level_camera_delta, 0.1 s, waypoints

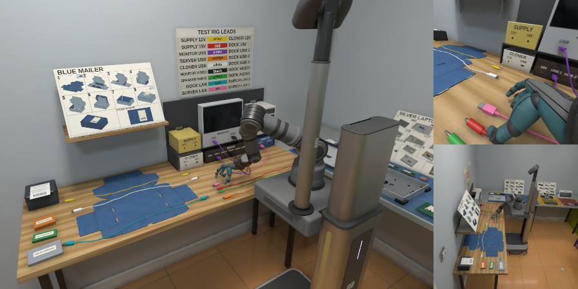R 16 728 1230, -47 82 -32, -56 0 83, 45, tips 13 0 101, 13 79 102, 6 36 63. Base. Camera 753, 0 40 92, 100 1 0

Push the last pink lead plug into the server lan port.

R474514506500502500499t500501500i500500500m500500499 B500501500
